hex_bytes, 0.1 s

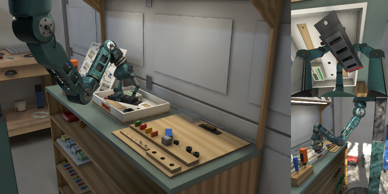R -103 451 1344, 0 100 0, -100 0 4, 67, tips 0 -39 151, 42 24 152, -32 19 151. Base. Camera 1389, 0 32 95, 100 1 0

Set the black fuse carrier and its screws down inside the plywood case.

72A88F83F800805905A3F8007DE80682881B8087D9814807800800800
